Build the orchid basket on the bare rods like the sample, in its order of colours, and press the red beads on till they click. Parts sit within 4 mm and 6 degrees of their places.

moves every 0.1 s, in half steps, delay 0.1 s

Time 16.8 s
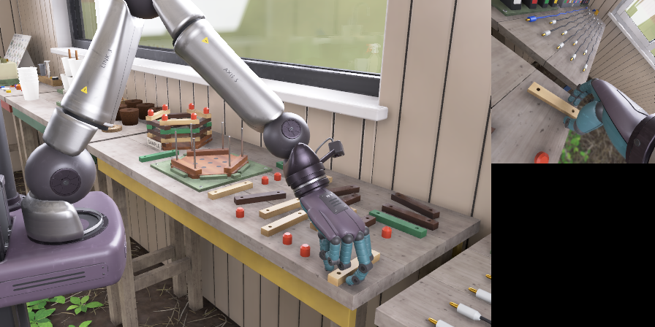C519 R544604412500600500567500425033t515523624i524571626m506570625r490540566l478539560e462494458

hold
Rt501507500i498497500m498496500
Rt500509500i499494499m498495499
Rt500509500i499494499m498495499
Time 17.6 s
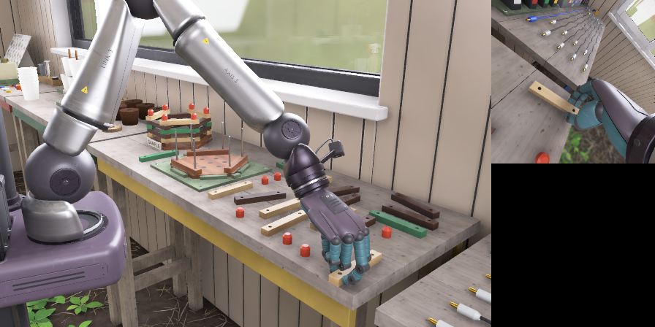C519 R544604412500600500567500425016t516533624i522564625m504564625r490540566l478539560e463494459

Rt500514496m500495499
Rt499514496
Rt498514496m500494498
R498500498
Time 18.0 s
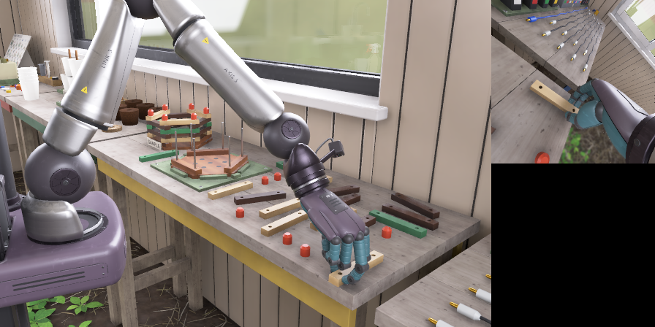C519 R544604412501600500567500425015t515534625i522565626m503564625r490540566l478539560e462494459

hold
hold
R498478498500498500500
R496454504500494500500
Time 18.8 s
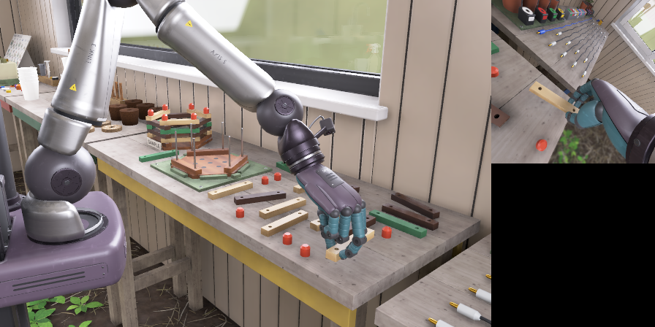C519 R542593418501600500575500433015t514534625i522565626m503565625r490540566l478539560e453490455

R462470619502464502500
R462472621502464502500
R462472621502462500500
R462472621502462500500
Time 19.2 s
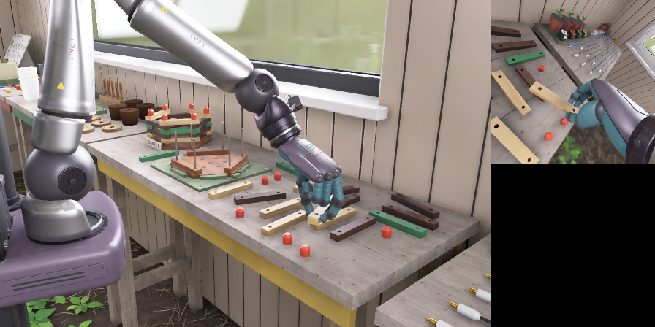C519 R536588439500600501587500452015t514534625i522565626m503565625r490540566l478539560e439485451

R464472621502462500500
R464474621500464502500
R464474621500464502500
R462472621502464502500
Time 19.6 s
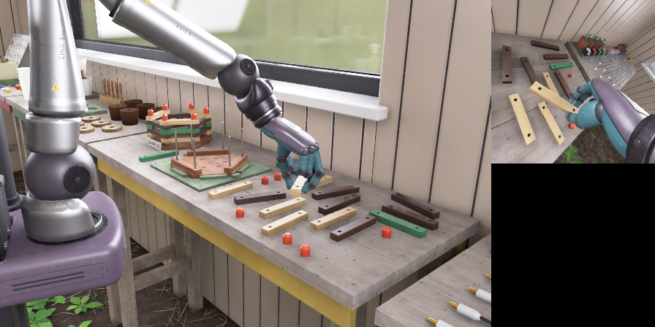C519 R530583460500600501596501473015t514534625i522565626m503565625r490540566l478539560e431483446

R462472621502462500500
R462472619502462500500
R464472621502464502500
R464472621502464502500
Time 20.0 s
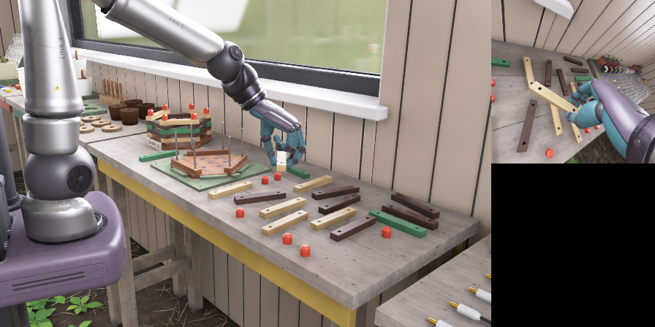C519 R523578482499600501600501496015t514534625i522565626m503565625r490540566l478539560e428483443

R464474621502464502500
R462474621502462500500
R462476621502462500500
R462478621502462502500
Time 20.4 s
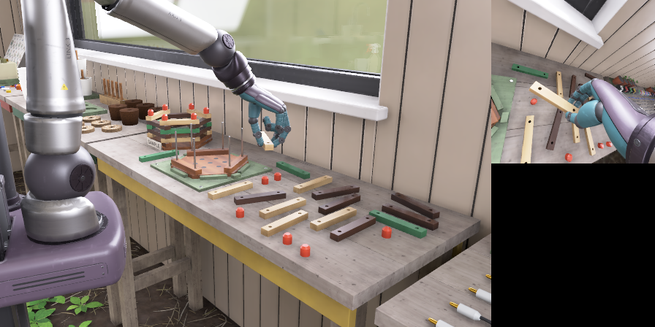C519 R516574504498600501598502518015t514534625i522565626m503565625r490540566l478539560e428483445

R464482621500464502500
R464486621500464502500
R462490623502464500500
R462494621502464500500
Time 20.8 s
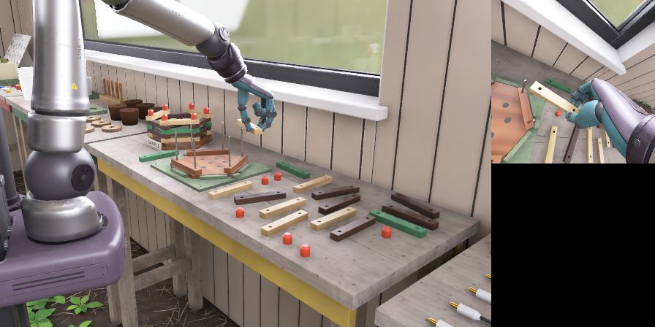C519 R510571526497600500592503540015t514534625i522565626m503565625r490540566l478539560e431484451

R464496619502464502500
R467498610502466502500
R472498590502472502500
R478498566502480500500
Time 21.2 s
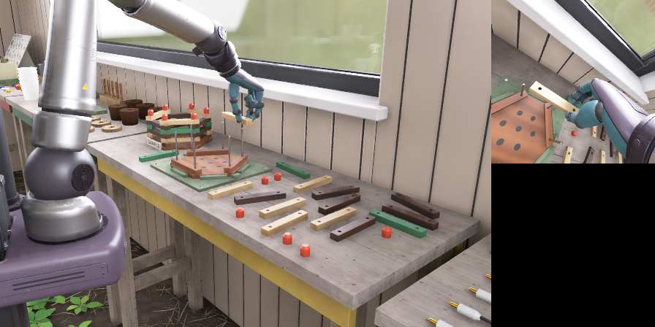C519 R504570547496600500581503559015t514534625i522565626m503565625r490540566l478539560e436486460

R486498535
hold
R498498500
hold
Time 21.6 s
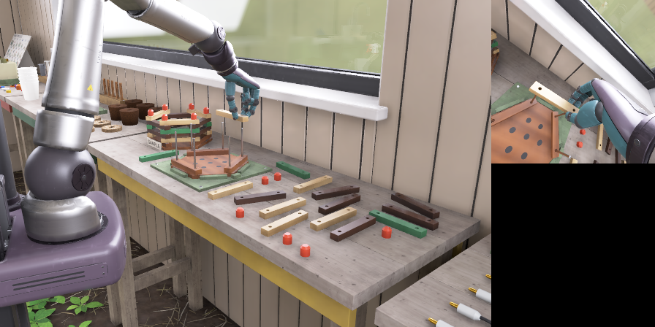C519 R502571554496600500577503564015t514534625i522565626m503565625r490540566l478539560e438488464

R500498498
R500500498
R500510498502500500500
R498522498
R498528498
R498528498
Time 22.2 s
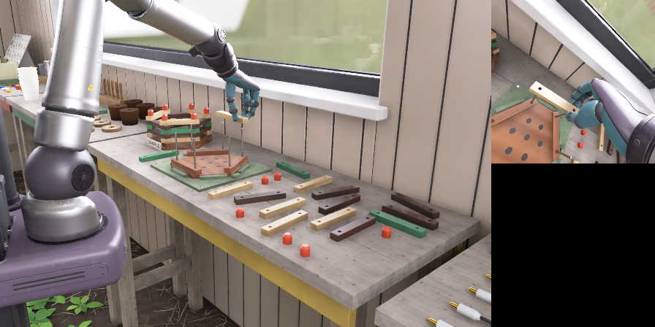C519 R502572554496600501577502564015t514534625i522565626m503565625r490540566l478539560e438488465

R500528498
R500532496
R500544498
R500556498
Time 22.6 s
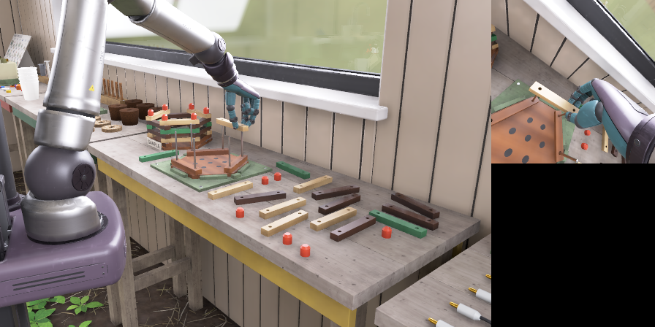C519 R502578554496600501577502564015t514534625i522565626m503565625r490540566l478539560e439489467

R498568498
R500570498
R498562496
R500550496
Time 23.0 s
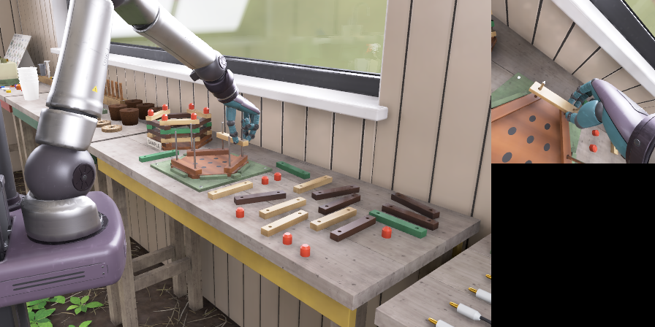C519 R502589554496600501577502564015t514534625i522565626m503565625r490540566l478539560e441491471

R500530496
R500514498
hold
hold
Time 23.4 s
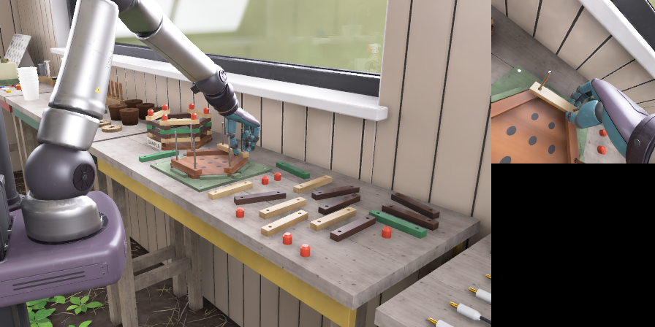C519 R502596554496600501577502564015t514534625i522565626m503565625r490540566l478539560e442493475

R498500498t500510497i500495499m500495499
R498494498t500504499i500498500m500498500
R498474498t500499500i500501500m500501500
R498448498t500497500i500503500m500503500
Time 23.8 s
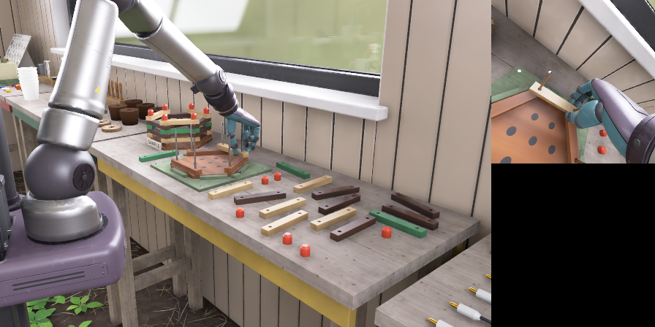C519 R502596554496600501577502564016t514534625i522565626m503565626r490540566l478539560e442493475

R500418498t500495500i499505500m500505500
R500400496502498500500t500489499i501507499m501508499
R500396496500490498500t500492500i502502500m502503500
R501406490500478498500i502500500m503500500
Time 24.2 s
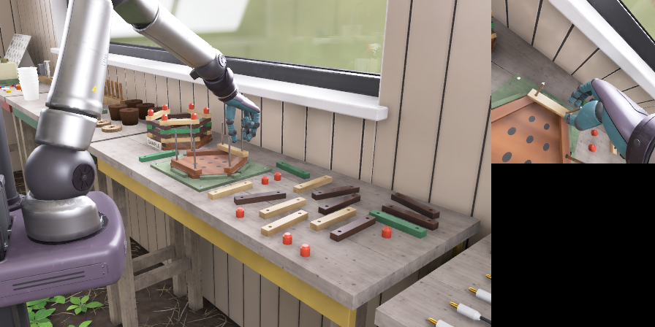C519 R502584554497600501577502564027t514528625i521570626m503570626r490540566l478539560e440490469

R510438467500466500500t501499500
R520474443500460500500
R527504420500456500500
R530518410500454498500
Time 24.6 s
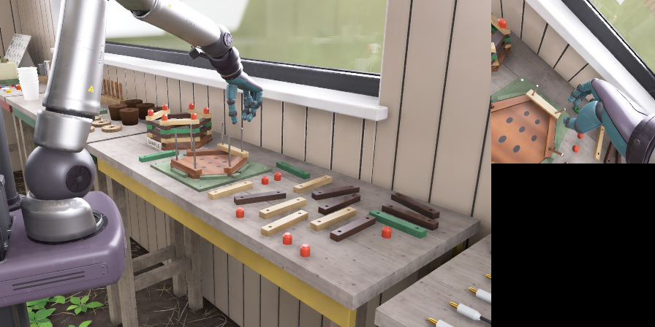C519 R503572550497600500564502577032t515523625i523570626m506570626r490540566l478539560e442487459

R532524406500452498500
R532526404500452498500
R532526404500452500500
R532524404500452500500
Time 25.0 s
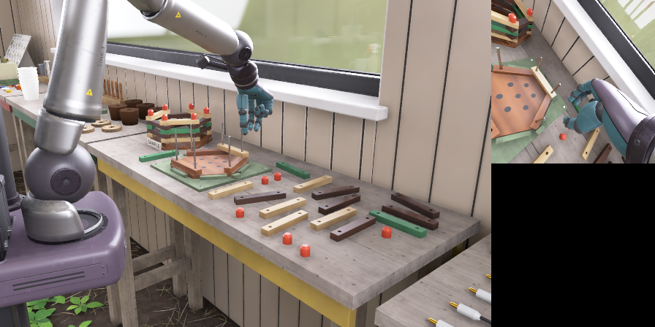C519 R509576534498600499540502592032t515523625i523570626m506570626r490540566l478539560e447487450

R532524404502452498500
R532524406502452498500
R532526404500454498500
R534526404500454500500
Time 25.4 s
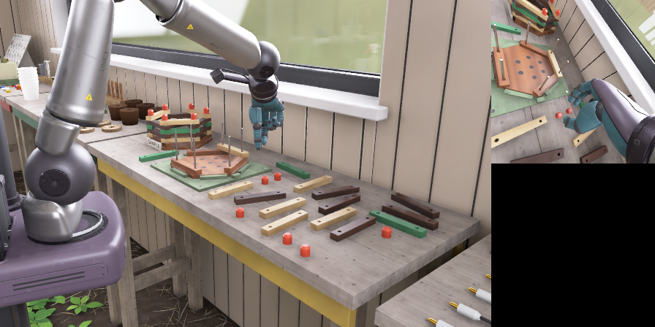C519 R515581515499600499509501600032t515523625i523570626m506570626r490540566l478539560e455489441

R532526404500454500500
R532526404500452500500
R532526406500452498500
R532526406500454498500
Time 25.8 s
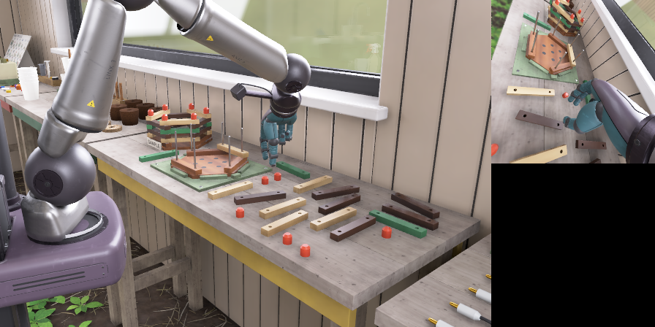C519 R521585500499600499484501599032t515523625i523570626m506570626r490540566l478539560e462491437

R532526406500454500500
R532526404500454500500e551534477
R532526404500454500500
R530526408500454500500
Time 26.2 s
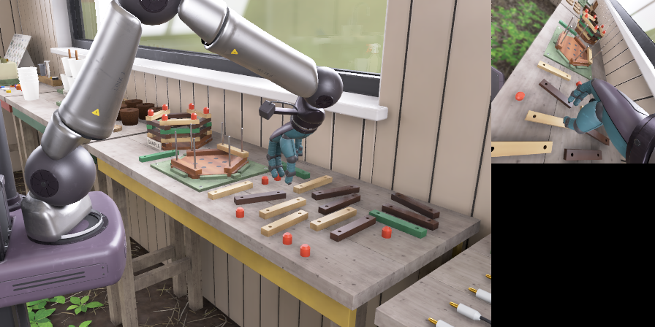C519 R528591481500600500453500588032t515523625i523570626m506570626r490540566l478539560e473498430

R527522420500460500500
R522518436500468500500
R511510461
hold
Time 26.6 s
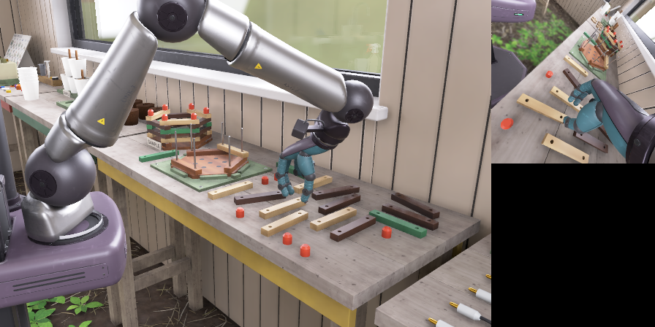C519 R532594469500600500435500576032t515523625i523570626m506570626r490540566l478539560e478503427

hold
hold
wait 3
R500498500500498500500
hold
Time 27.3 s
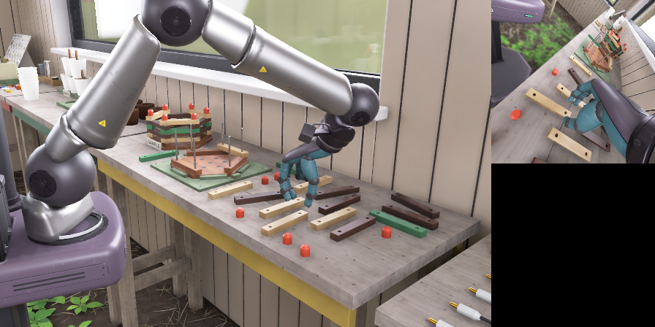C519 R533595467500600500433500574032t515523625i523570626m506570626r490540566l478539560e479504427

hold
hold
R498516500
R498534500
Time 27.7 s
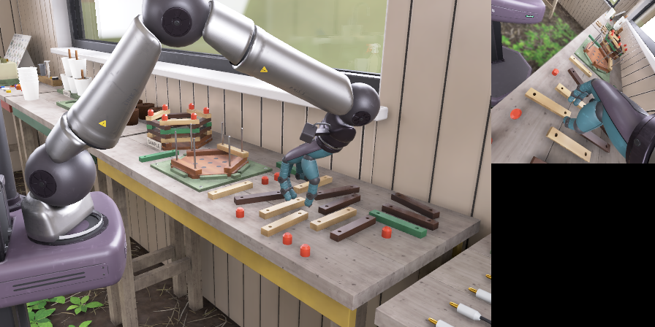C519 R533595467500600500432500573032t515523625i523570626m506570626r490540566l478539560e479504427

R498548500
R498546500
R498530498
R498514498
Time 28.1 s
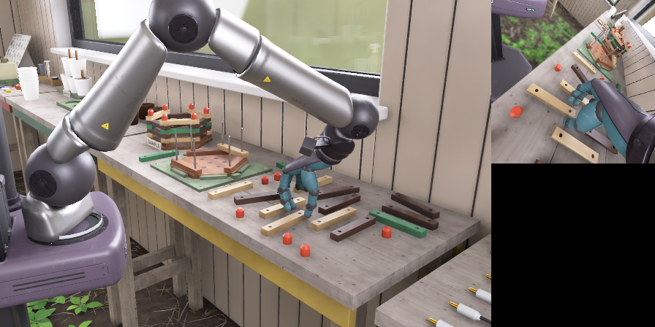C519 R533602467500600500432500573032t515523625i523570626m506570626r490540566l478539560e482506426

R498502498500502498500
hold
R498498500
hold
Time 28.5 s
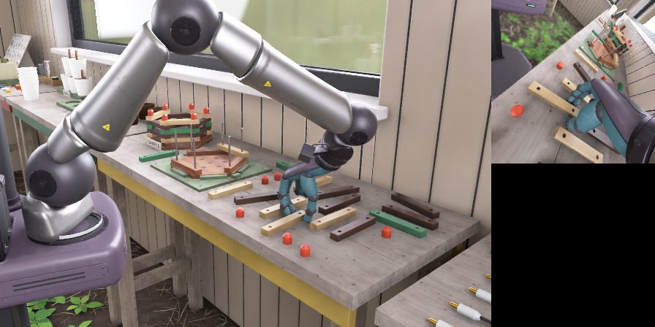C519 R533604467500600500433500574032t515523625i523570626m506570626r490540566l478539560e483507426

Rt501508500i498497500m498496500
Rt500510499i499494499m498495499
Rt500511499i499494499m498494499
Rt501511499i500494499m500494499
